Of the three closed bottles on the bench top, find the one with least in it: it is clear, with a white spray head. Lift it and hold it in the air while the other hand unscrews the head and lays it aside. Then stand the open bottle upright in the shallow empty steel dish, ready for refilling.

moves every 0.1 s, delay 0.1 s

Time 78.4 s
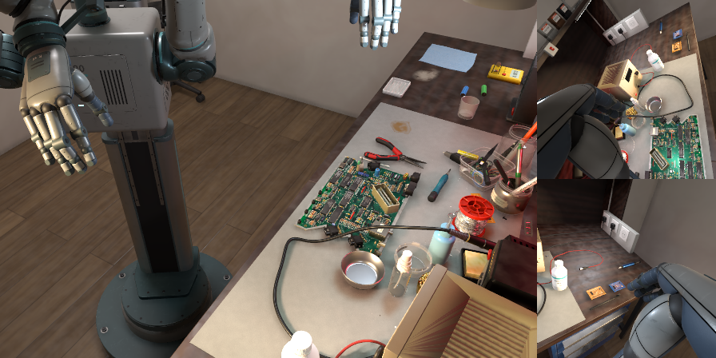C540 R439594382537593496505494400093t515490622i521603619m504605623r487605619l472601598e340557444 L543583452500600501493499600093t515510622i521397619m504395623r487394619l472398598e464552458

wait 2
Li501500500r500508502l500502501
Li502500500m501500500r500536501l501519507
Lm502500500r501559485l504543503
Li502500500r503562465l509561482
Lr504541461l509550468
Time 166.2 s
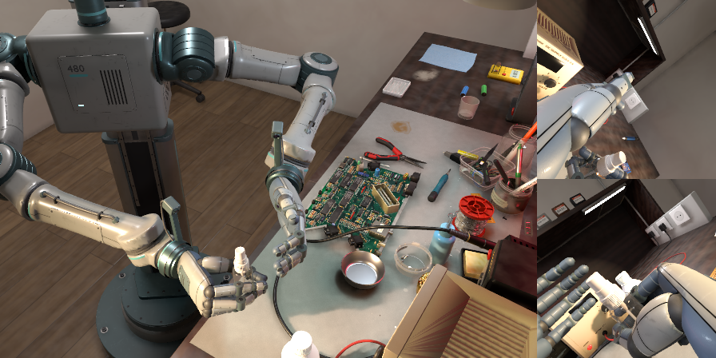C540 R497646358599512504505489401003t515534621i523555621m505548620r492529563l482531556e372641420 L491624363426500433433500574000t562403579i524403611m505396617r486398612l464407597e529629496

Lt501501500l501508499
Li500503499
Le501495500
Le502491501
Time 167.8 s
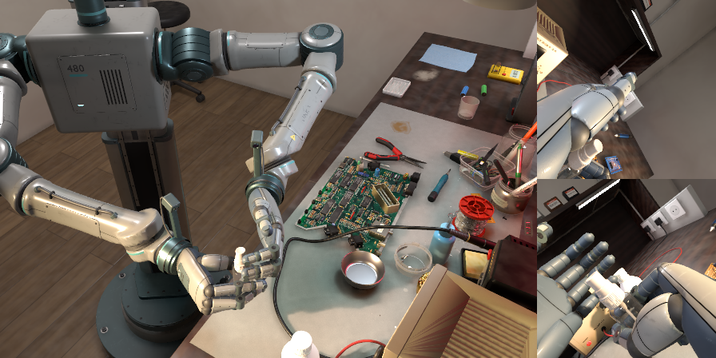C540 R496646359599514505505496400002t515534621i523555621m505548620r492529563l482531556e371635418 L482624355426500433433500574000t565405580i524412610m505407616r487413611l467424596e529604481

L491501492500500500500
L493500494
hold
hold
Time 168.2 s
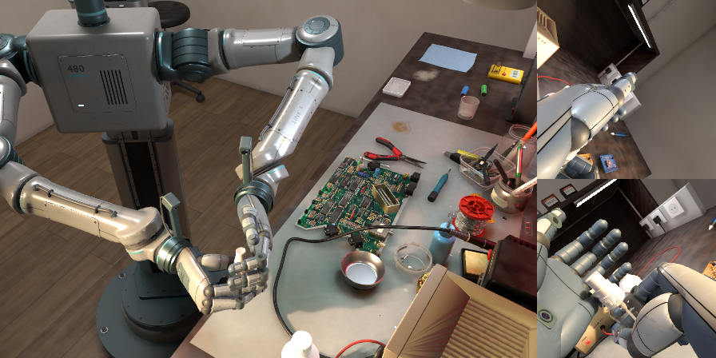C540 R496646359599515505505497400002t515534621i523555621m505548620r492529563l482531556e371634417 L478624352425500433433500575000t565405580i524412610m505407616r487413611l467424596e528601477

hold
hold
L499501500i499515497m500517497r501516497l502513497
L499501499
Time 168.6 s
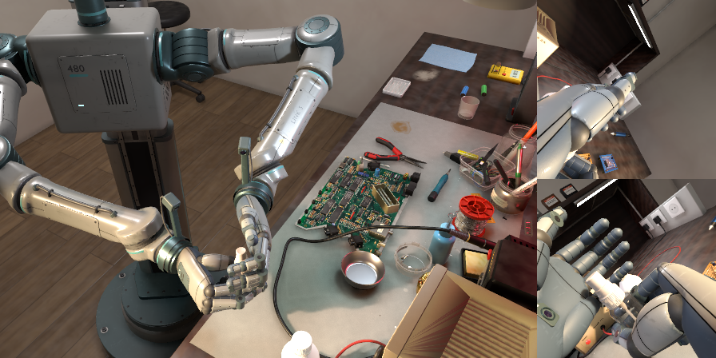C540 R496646359599515505505497400002t515534621i523555621m505548620r492529563l482531556e371634417 L478624352426500433433500574000t565405580i524412610m505407616r487413611l467424596e528600477

L499501499i499515497m500517496r501516496l502512497
L500501499i499514495m500515494r501515494l502512495
L500501499i499513494m500515493r501514493l502511495
L499501499i499512493m500514492r500513492l502511494
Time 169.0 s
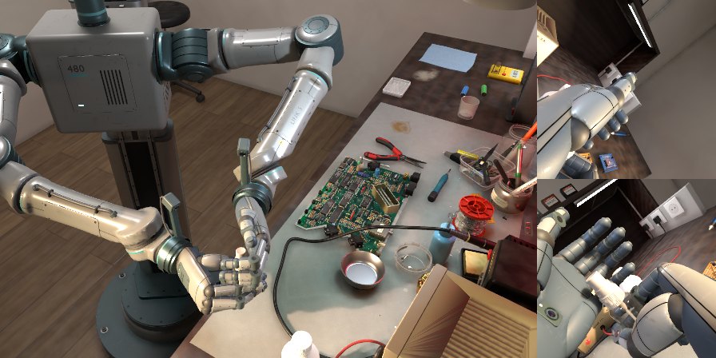C540 R496646359599515505505497400002t515534621i523555621m505548620r492529563l482531556e371634417 L478625351426500433433500574000t565405580i522432605m505430610r488435605l470441592e527600476

Li500512492m500513491r500512491l501510493
Li500511491m500512490r500512490l501509492
Li500512490m500513489r501513489l501510491
Li499512489m501513488r501513488l501510490
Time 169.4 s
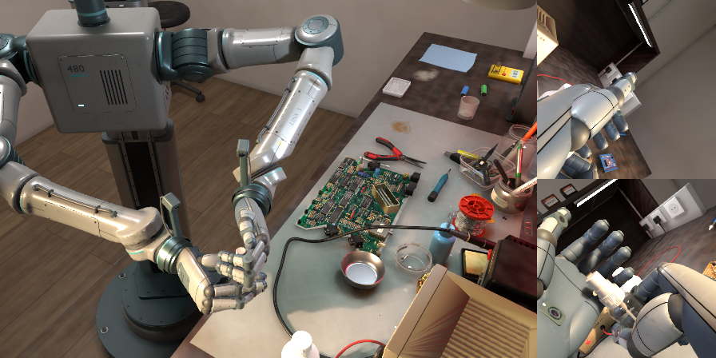C540 R496646359599515505505497400002t515534621i523555621m505548620r492529563l482531556e371634417 L478625351426500433433500574000t565405580i522445597m504444601r488449596l471452584e527600476

Li500512487m500513486r500512486l501510489
Li500503497m500504497r500502497l500502498
L500501500t499499500i500500499m500500499r500499500l500499500
Rt502516495m500498499 Lt497499500i500500499m500500499r500500499l500499500
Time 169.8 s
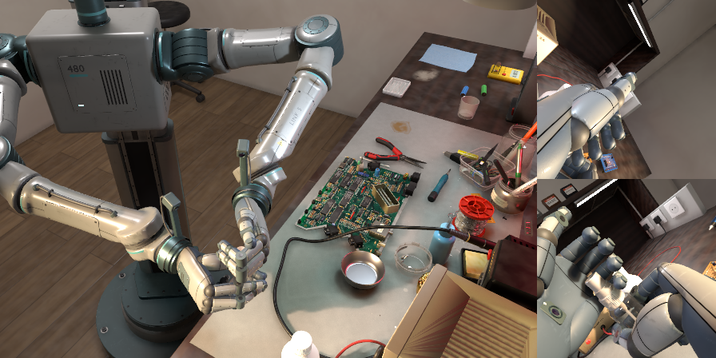C540 R496646359599515505505496400002t515534621i523555621m505548620r492529563l482531556e371634417 L478625351426500433433500574000t565405580i521458584m505459587r489463581l473463574e527600476

Rt502513495m500499499 L501502500t496498499i500501498r500501498l500500499
Rt502513496 Li500501497m500501496r500501497
Lt495498499i500501496m500501496r500501497l500500499
Rt503513496 Lt495498499m500501496r500501497
